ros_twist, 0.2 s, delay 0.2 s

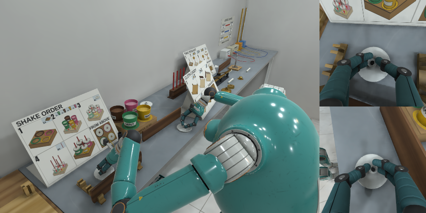R 419 -229 28, 34 57 -75, 94 -26 22, 9, tips 0 -13 144, 12 7 143, -12 18 147. L 536 284 28, 56 25 -79, 14 -97 -20, 10, tips 0 14 144, 12 -7 143, -12 -19 146. Base. Camera -80 709 722, 52 -71 -48, -81 -59 0

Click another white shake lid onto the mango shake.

right_twist: {linear: {x: 0.044, y: 0.023, z: 0.170}, angular: {x: 0.00, y: 0.00, z: -0.31}}
right_gripper: {position: 0.000}
right_thumb: {thumb_x: 0.000, thumb_y: -0.036, thumb_z: 0.017}
right_index: {index_x: 0.000, index_y: 0.028, index_z: 0.009}
right_middle: {middle_x: 0.000, middle_y: 0.025, middle_z: 0.011}
left_twist: {linear: {x: 0.031, y: -0.074, z: 0.152}, angular: {x: 0.01, y: 0.01, z: -0.22}}
left_gripper: {position: 0.000}
left_thumb: {thumb_x: 0.000, thumb_y: 0.028, thumb_z: 0.019}
left_index: {index_x: 0.000, index_y: -0.020, index_z: 0.014}
left_middle: {middle_x: 0.000, middle_y: -0.016, middle_z: 0.009}
cmd_vel: {linear: {x: 0.000, y: 0.000}, angular: {z: 0.00}}
